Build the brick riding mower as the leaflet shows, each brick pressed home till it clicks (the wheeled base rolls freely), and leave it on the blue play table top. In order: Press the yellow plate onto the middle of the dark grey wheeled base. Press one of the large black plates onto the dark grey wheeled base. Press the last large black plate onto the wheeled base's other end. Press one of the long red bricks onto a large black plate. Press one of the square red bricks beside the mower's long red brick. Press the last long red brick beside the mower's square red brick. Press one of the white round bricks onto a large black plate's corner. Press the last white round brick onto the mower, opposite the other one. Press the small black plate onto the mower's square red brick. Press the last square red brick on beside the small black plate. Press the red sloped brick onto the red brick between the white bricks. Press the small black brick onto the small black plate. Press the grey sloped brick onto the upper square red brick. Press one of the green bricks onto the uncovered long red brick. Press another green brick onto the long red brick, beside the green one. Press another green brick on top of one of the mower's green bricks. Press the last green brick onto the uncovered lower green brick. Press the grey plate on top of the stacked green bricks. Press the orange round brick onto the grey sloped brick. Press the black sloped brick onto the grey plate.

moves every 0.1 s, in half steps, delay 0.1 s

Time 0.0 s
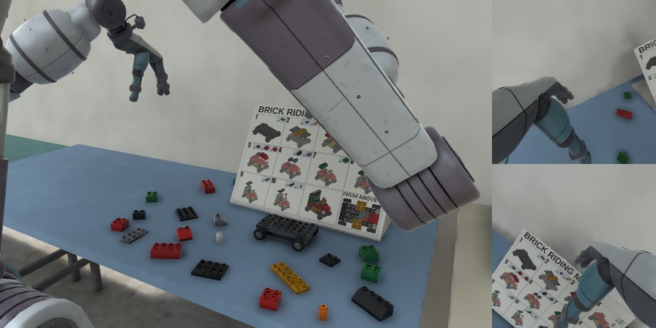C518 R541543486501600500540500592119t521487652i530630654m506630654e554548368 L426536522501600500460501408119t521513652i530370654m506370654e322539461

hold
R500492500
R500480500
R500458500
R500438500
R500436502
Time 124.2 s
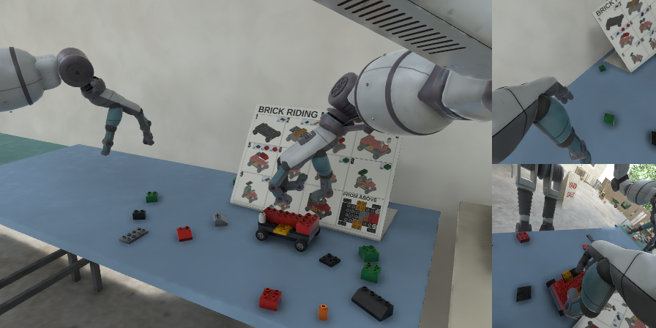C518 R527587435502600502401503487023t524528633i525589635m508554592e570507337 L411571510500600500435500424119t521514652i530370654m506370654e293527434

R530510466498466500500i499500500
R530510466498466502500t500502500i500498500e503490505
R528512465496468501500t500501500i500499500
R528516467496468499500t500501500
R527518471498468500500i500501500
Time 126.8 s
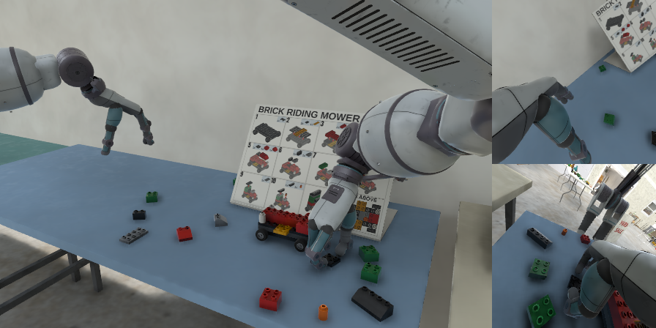C518 R538611416500600500424500435022t524529633i525587635m508554592e567513338 L411571510500600500435500424119t521514652i530370654m506370654e293527434

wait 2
R500504500
R500508500
R500510500
R500508500
R500500500
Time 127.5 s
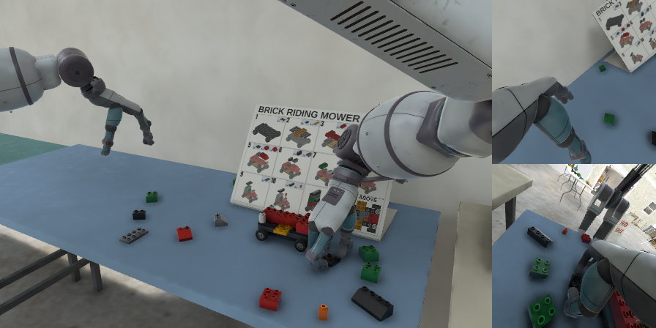C518 R538613416500600500424500435022t524529633i525587635m508554592e567513338 L411571510500600500435500424119t521514652i530370654m506370654e293527434

hold
hold
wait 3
R500498500
R500496502t500501500i500498500
R500496502t500505500i500495500
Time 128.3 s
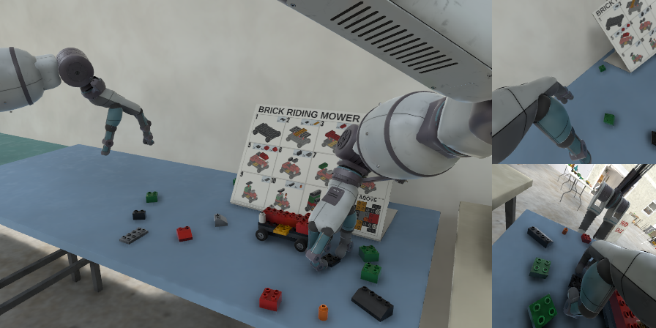C518 R538612416500600500424500435021t524529633i525587635m508554592e567513338 L411571510500600500435500424119t521514652i530370654m506370654e293527434

Rt500508500
Rt500504500i501495500
Ri501495500
Rt500500501i501495500
Rt500499499i500499499
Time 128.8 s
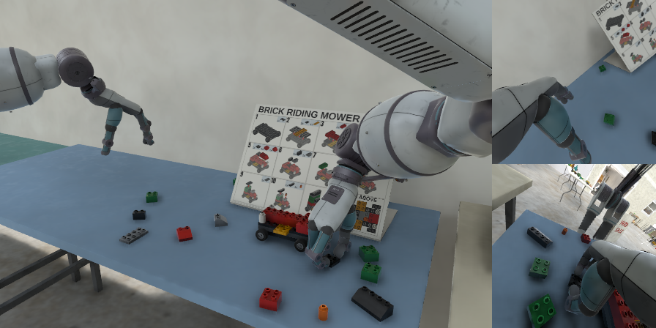C518 R538612416500600500424500435013t524534634i526580635m508554592e567513338 L411571510500600500435500424119t521514652i530370654m506370654e293527434

Rt501504498i501496498m500500497
Rt501509496i501492496m500499496
Rt501510496i501491496
Rt501512496i502488496m500500496
Rt501512495m500500496
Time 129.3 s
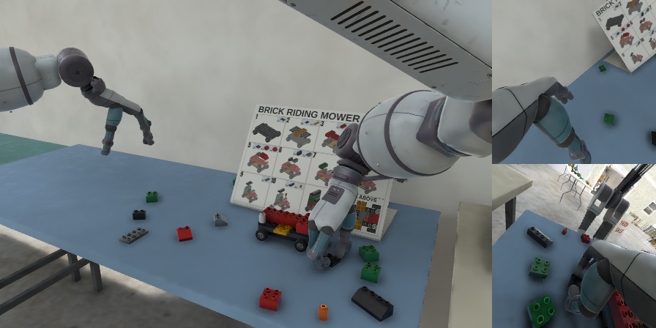C518 R538612416500600500424500435012t525534633i526580635m508553588e567513338 L411571510500600500435500424119t521514652i530370654m506370654e293527434

Rm500500496
Rm500500496
hold
R500498500m500500496
R500482500
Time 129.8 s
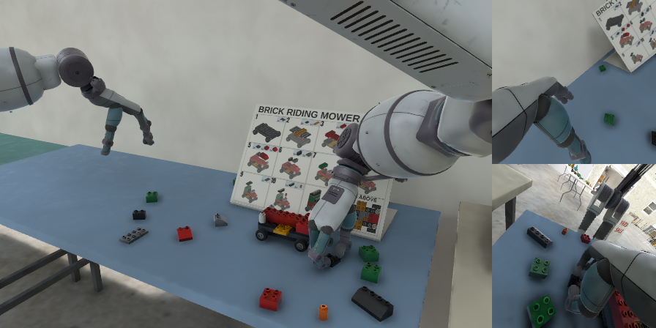C518 R538612416500600500424500435012t525534634i527580636m508554582e567513338 L411571510500600500435500424119t521514652i530370654m506370654e293527434

R500460502500498500500m500501497
R496424507500490500500
R486398517500484502500e515458514
R466400552500476502500i501488494m500502499
R445426582498470500500
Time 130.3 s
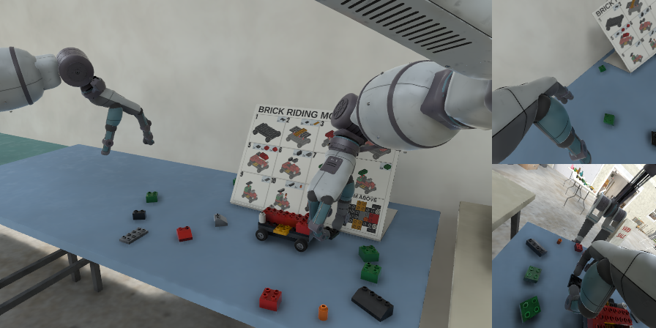C518 R534591421500600501432501427013t525534634i527580636m508555579e570505342 L411570510500600500435500424119t521514652i530370654m506370654e294527434

R435472600496470499500
R437506599498476500500e449510618
R457530564500484500500
R482534527
R496526501
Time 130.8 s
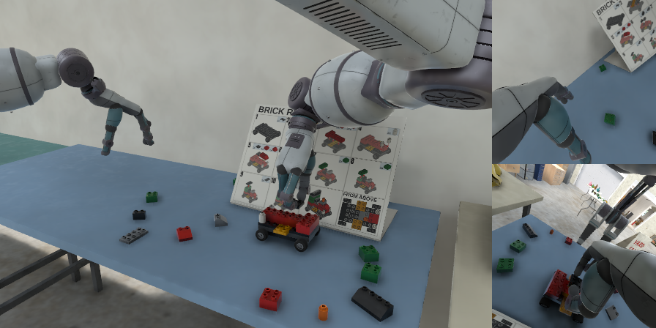C518 R522592441500600499447499415014t525534634i526580636m508556578e559508365 L411571511500600500435500424119t521514652i530370654m506370654e294527434

hold
hold
hold
hold
hold
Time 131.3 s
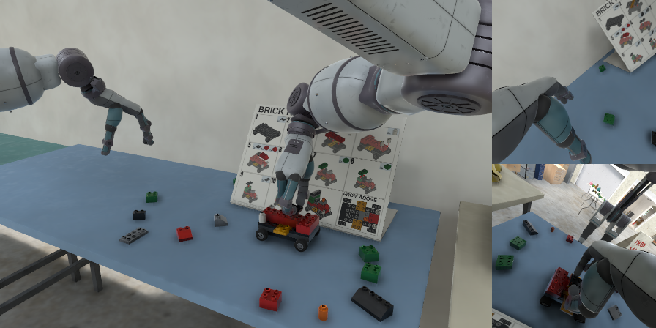C518 R522593440500600500447500415014t525534634i526580636m508556578e559509365 L411571510500600500435500424119t521514652i530370654m506370654e293527434

hold
hold
hold
R502502500498498500500
R502504500496496499500
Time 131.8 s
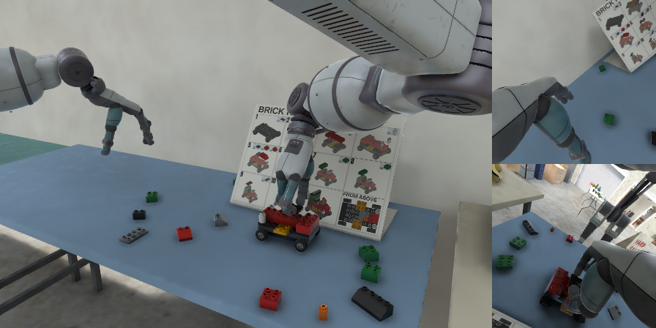C518 R522593440500600500447500415014t525534634i526580636m508556578e559509365 L411571510500600500435500424119t521514652i530370654m506370654e293527434

R502510500496496499500
R502514498
R502512498
R500504500
hold
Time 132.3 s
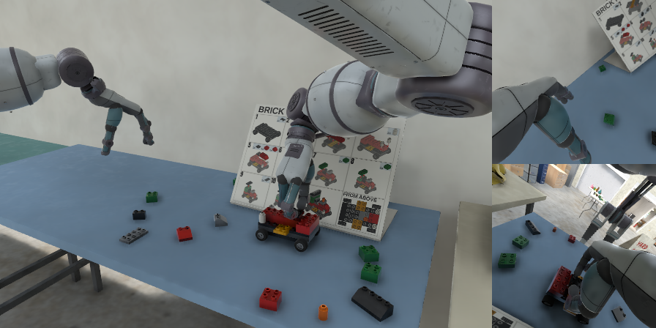C518 R522596440500600498449498414014t525534634i526580636m508556578e558510366 L411571510500600500435500424119t521514652i530370654m506370654e293527434

hold
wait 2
R500500502500498500500
R500502502
R500504500
R500506500
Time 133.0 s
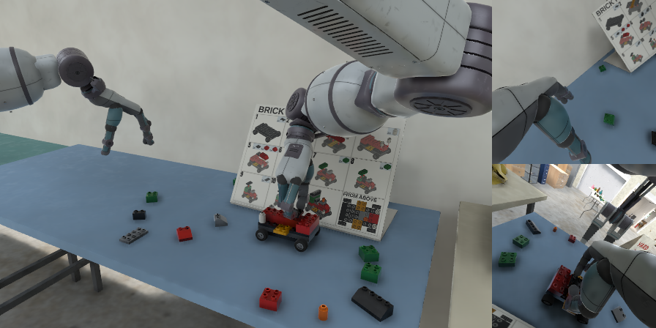C518 R522596440500600498450498414014t525534634i526580636m508556578e558510367 L411571510500600500435500424119t521514652i530370654m506370654e293527434

R500506500
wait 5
Rt500506498i501494497
Rt501500500i500499500
Rt500499500i500501500
hold
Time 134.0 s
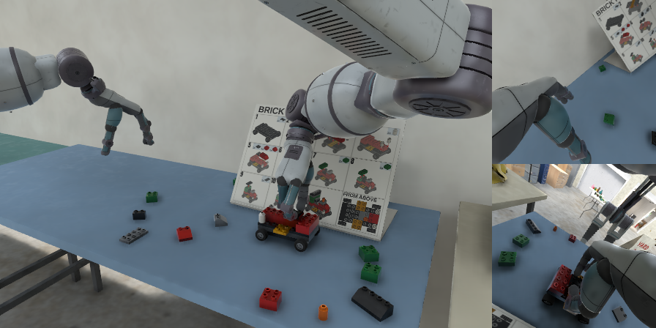C518 R522597440500600498449499414014t525534634i526580636m508556578e558510367 L411571510500600500435500424119t521514652i530370654m506370654e293527434

Rt500498500i500502500
Rt500498500i500502500
Rt500497500i500504500m500499504
Rt499499500m500499507
Rt499500500m500500507
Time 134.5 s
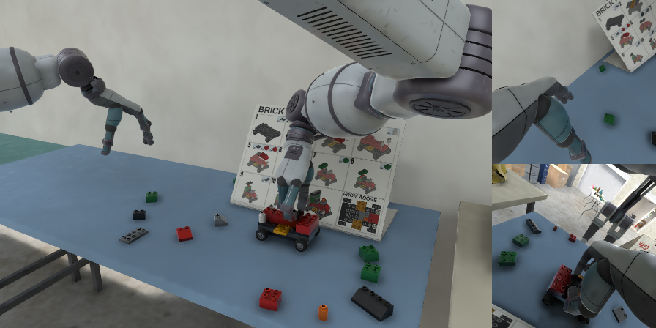C518 R522597440500600498449498414019t525531634i526583636m508556581e558510367 L411571510500600500435500424119t521514652i530370654m506370654e293527434

Rm500500508
R500498500i500500499m500500507
Rm500499506
R500494500
R500488500
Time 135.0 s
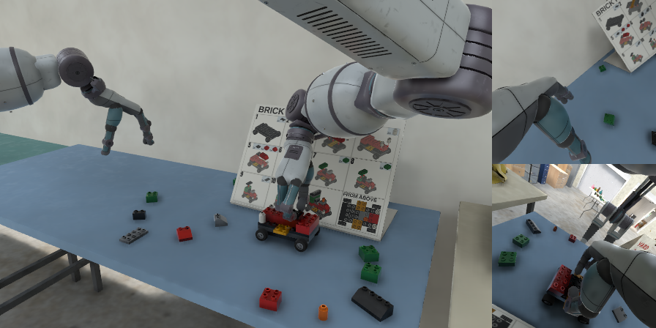C518 R522596440500600498449498414018t524531634i526585635m508555592e558510367 L411571510500600500435500424119t521514652i530370654m506370654e293527434

R498484502t500504499i500497500
R493488503504502501500t500505499i500495500
R493494503t500505500
R498498502i500496500
hold
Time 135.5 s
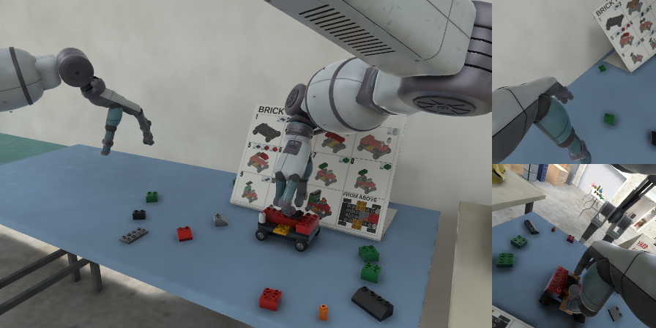C518 R521594441500600500449500414011t524536633i526580635m508554592e559509366 L411571510500600500435500424119t521514652i530370654m506370654e293527434

Rt500501500
R500502500t500502500
Rt500500499i500497499
Rt500499500i500499500
R500502500t500500499
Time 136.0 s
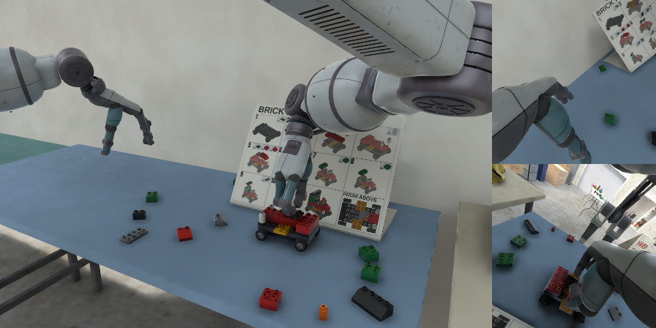C518 R521594441500600500449500414008t524537633i526577635m508554592e558509366 L411571510500600500435500424119t521514652i530370654m506370654e293527434

R500504500t500501500i500501501
R500510500
R500512500
R500514500
R500516502
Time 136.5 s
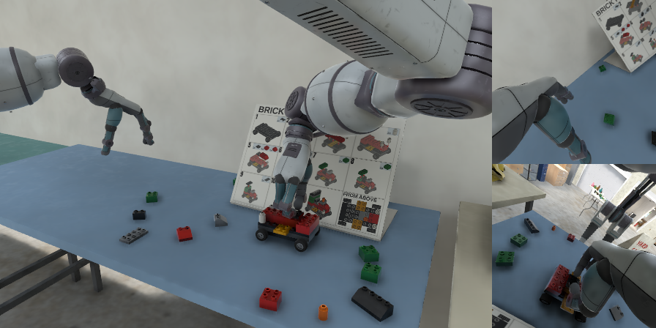C518 R521596441500600500449500414007t524539632i526577635m508554592e558510366 L411571510500600500435500424119t521514652i530370654m506370654e293527434

R500520500t500500501
R500522500
R502524500t500499503
R502526498t500498503
Ri500499500e500504502
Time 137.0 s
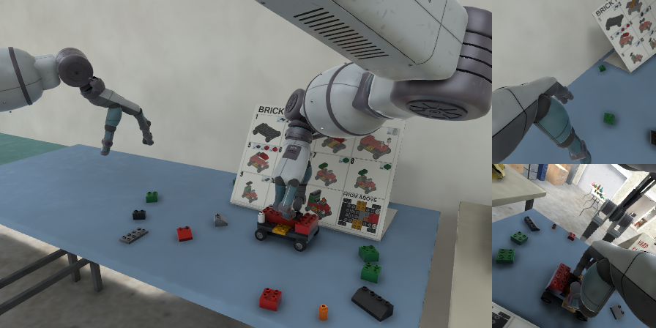C518 R521597442500600500449500414006t524540630i527578634m508554592e557511367 L410571510500600500435500424119t521514652i530370654m506370654e294527434

Rt501500501i501496499m500500498
R502524498t501504501i501493498m500499496
Rt501507500i501491497
Ri501490498m500500496
R502516500t501503502i501493499m500500499
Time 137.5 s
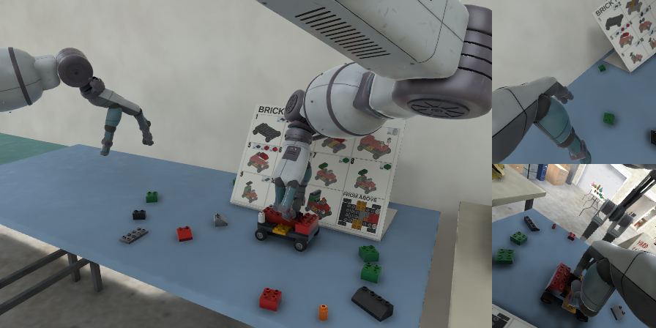C518 R521597441500600500448500414000t524545628i527576633m509554588e557510367 L410571510500600500435500424119t521514652i530370654m506370654e293527434

R502508500t500497504i500498501m500500502
R504500501t500492505i499504502m500500503
R502494500t500490505i499505502m500500503
R500488500t500489504i499505501m500500503
R500484500t500492503m500501503
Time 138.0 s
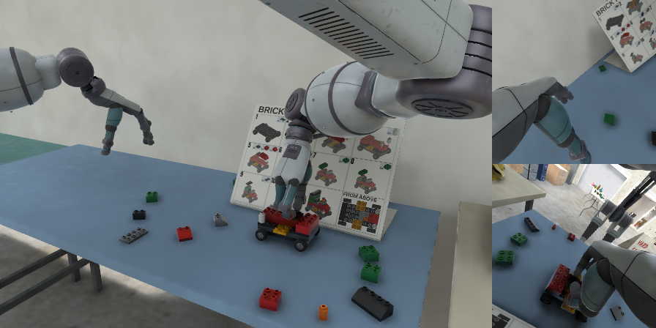C518 R521596441500600500449500414009t524537633i526579635m509554591e558510366 L411571510500600500435500424119t521514652i530370654m506370654e293527434

R500486500t500498501
Rt500501500
Rt500502499
hold
hold
R500484498
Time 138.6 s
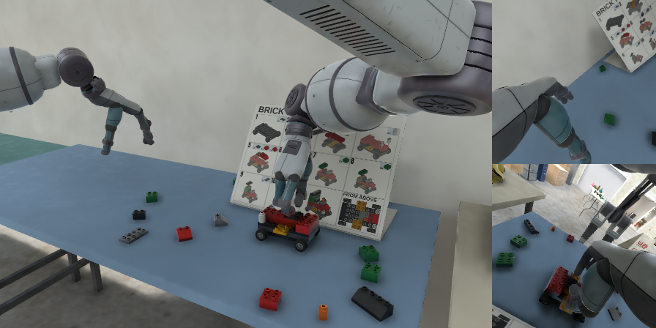C518 R521594441500600500449500414012t524536633i526580635m509555593e559509366 L411571510500600500435500424119t521514652i530370654m506370654e293527434

R498466498
R500458500
R500464500
R500478500
hold
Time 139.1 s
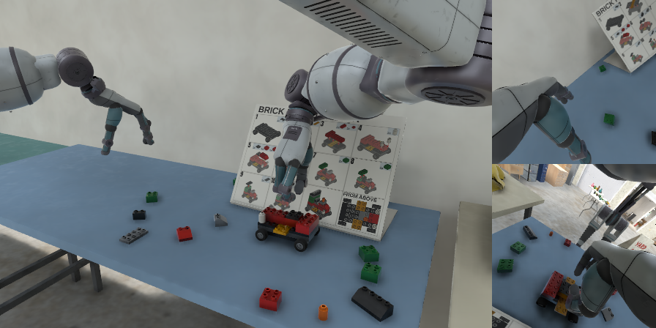C518 R521585441500600500449500414012t524536633i526581635m509555593e561506365 L411571510500600500435500424119t521514652i530370654m506370654e293527434

hold
hold
hold
Rt501497505i499505507
Rt500484516i496520517
Rt501466520i496537518
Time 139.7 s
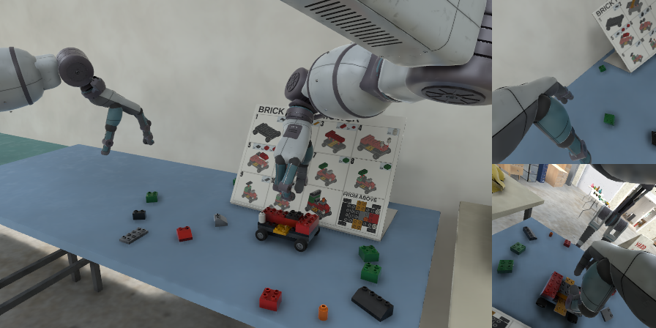C518 R521585441500600500449500414020t525531640i524588645m509555593e561506365 L411571510500600500435500424119t521514652i530370654m506370654e293527434

Rt501459513i498537509
Rt499468503i500527500
Rt496483498
hold
Rt498497499
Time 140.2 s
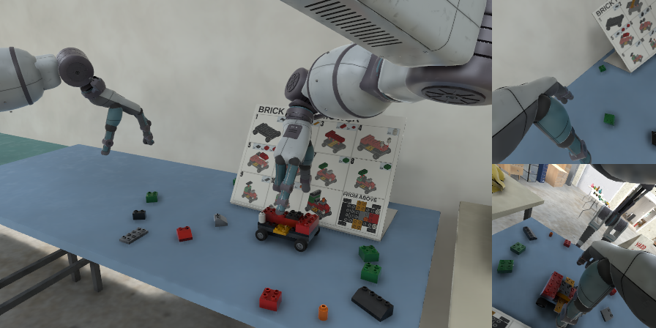C518 R521585441500600500449500414085t521487652i522630653m509555593e561506365 L411571510500600500435500424119t521514652i530370654m506370654e293527434

Rt500505501i500498501
R499500496t500509501i500495501e503494497
R496500489t500512501i500492502e506494493
R494500480t500511500i500491501e507498485
R490504471500498500500t500511500i500490501e511502478
R488502461500496500500t500511500i500490500
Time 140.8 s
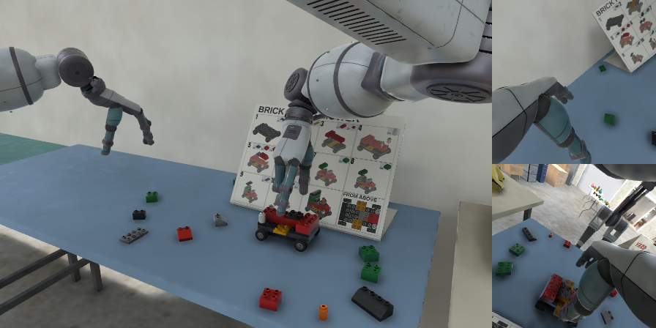C518 R520585438500600500449500414066t522501653i522619655m509555593e562505362 L411571510500600500435500424119t521514652i530370654m506370654e293527434

R485504449500496502500t500511500i500490500
R482502443500496502500t500511500i500490500
R479504436500494500500t500511500i500489500
R478504432500494500500t500510500i500489500
R478504432500494502500t500509500i500489500e516498454
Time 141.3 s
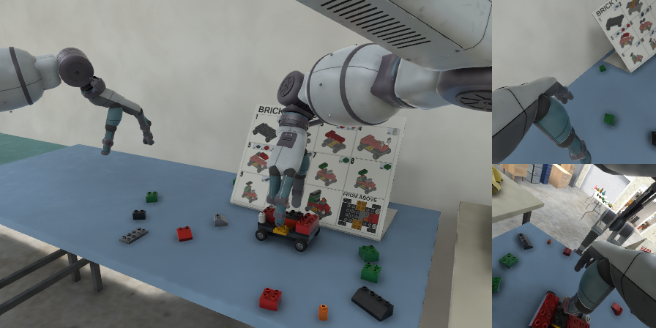C518 R515586423501600501453501412041t521518653i522602655m509555593e567506350 L411571510500600500435500424119t521514652i530370654m506370654e293527434

R480504432498494502500t500501500i500490500e514496456
R480504432498496502500t500501500i500495500e511498457
R478506434498496502500t500502500i500496500
R478506432498494502500i500498500
R480506432500494500500t500504499i500494499m500500499
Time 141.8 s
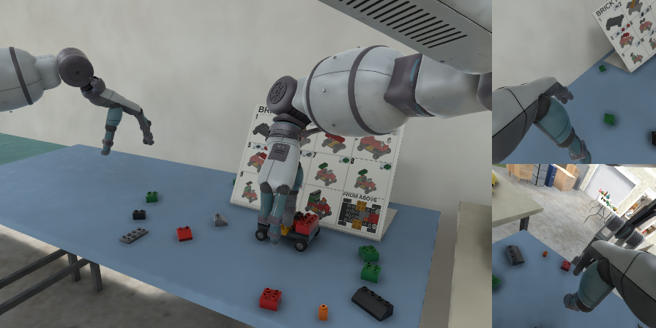C518 R510587404500600500458500409029t521524653i522591655m509555593e570506338 L411571510500600500435500424119t521514652i530370654m506370654e293527434

R480510434500494500500t500501500i500499500
R482514441i500501500
R484518451498496502500
R489522467m500500501
R494526482
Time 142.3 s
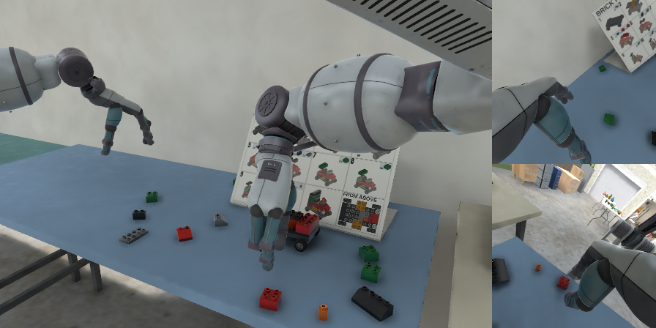C518 R505590388500600500462500408027t521525653i522590655m509555592e571508329 L411571510500600500435500424119t521514652i530370654m506370654e293527434

R498520491500500500500e500502500
R498514498
hold
R500502500
hold
